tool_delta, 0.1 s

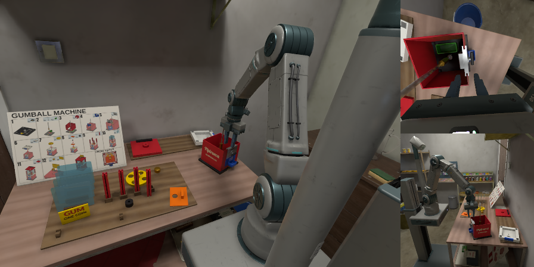R 182 450 817, -1 100 0, 69 0 -72, 31. Base. Camera 615, 4 45 89, 100 -9 0

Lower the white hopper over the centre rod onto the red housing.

R500500479500500500500 B500500500
